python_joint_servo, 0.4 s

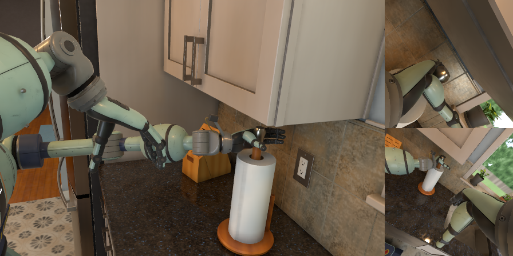R joints 0 131 47 114 -60 79 -131, 387 -237 421, 0 0 -100, 100 0 0, 96, tips 15 -12 123, 21 106 124, 4 106 125, -13 107 122. L joints 92 -3 -73 43 7 -28 160, 837 -111 370, 57 -82 6, -82 -57 3, 96, tips 15 36 107, 21 -129 108, 4 -129 109, -12 -127 108. Torso joints 398. Camera 305 -742 669, 36 87 -33, 93 -37 5
right.servo_j([0.009, 2.292, 0.827, 1.984, -1.047, 1.388, -2.278])
right.gripper.move(0.096)
right.move_thumb(0.015, -0.012, 0.123)
right.move_index(0.021, 0.106, 0.124)
right.move_middle(0.004, 0.106, 0.125)
right.move_ring(-0.013, 0.107, 0.122)
left.servo_j([1.599, -0.049, -1.268, 0.748, 0.130, -0.492, 2.794])
left.gripper.move(0.096)
left.move_thumb(0.015, 0.036, 0.107)
left.move_index(0.021, -0.129, 0.108)
left.move_middle(0.004, -0.129, 0.109)
left.move_ring(-0.012, -0.127, 0.108)
torso.move(0.398)

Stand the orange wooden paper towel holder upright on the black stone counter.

right.servo_j([0.008, 2.294, 0.829, 1.982, -1.046, 1.389, -2.278])
left.servo_j([1.549, 0.112, -1.231, 1.036, 0.133, -0.616, 2.768])
left.move_thumb(0.015, 0.037, 0.106)
left.move_index(0.021, -0.130, 0.107)
left.move_middle(0.004, -0.130, 0.108)
left.move_ring(-0.012, -0.131, 0.104)
